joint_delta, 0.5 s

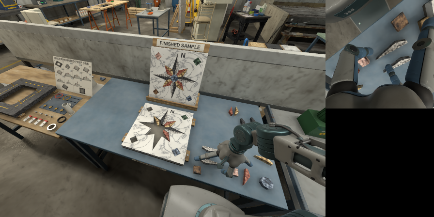R joints 79 -112 -2 134 0 49 21, 313 -18 73, 0 0 -100, 98 21 0, 54, tips 0 -36 157, 124 0 139, 0 37 158, -124 0 138. Torso joints 561. Base. Camera 16 187 693, 65 21 -73, 30 -95 0

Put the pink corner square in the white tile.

R567592506550504443448499t500500500i501500500m500500500r500500500 B500500500
